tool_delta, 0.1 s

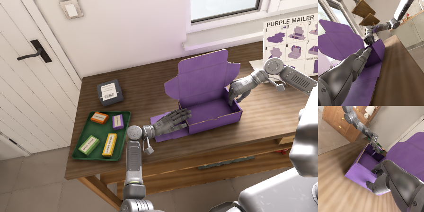R 252 720 598, -27 96 -3, -94 -27 -20, 1, tips 17 37 123, 20 59 124, 6 47 62, -11 43 56, -22 41 51. L -13 779 502, 59 79 17, -68 60 -42, 29, tips 56 -104 74, 27 -143 96, 4 -153 102, -17 -146 96, -40 -122 85. Base. Camera 770, -11 75 65, 99 14 0

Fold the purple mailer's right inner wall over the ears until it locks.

R501498505501503501501t500499500i500500500m500499501r500500500l500500500 L499509511495501499486t500500500i501510510m500500500r497505506 B500500500
